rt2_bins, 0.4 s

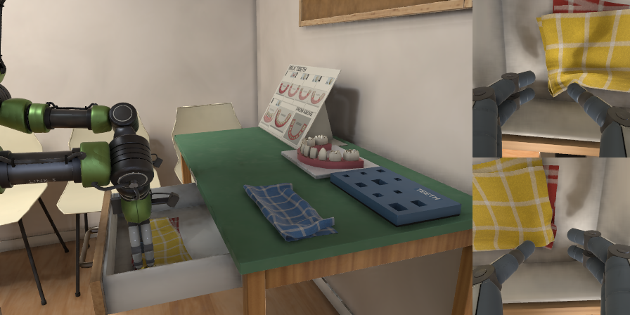R 320 -130 730, 1 0 -100, 2 -100 0, 39, tips 0 -29 146, 12 28 147, -12 27 147. L 311 122 731, 0 0 -100, 2 -100 0, 39, tips 0 29 146, 12 -27 147, -12 -27 147. Base. Camera 333 -838 1147, 26 92 -30, 96 -28 -4

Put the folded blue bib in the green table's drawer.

0 128 128 166 128 128 128 169 128 127 128 128 129 128 128 129 128 128 128 166 128 128 128 168 128 129 128 128 127 128 128 127 128 128 128 128
